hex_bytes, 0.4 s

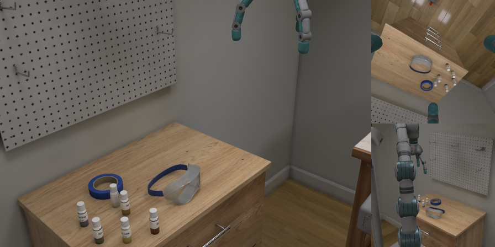R 203 249 915, 0 100 0, -67 0 -75, 172, tips 0 -96 179, 83 48 180, -83 48 180. Camera 777, -2 45 89, 100 4 0

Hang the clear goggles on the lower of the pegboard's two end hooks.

64285FA488008038B735A8008677FC7627A67FE89E7A67FE
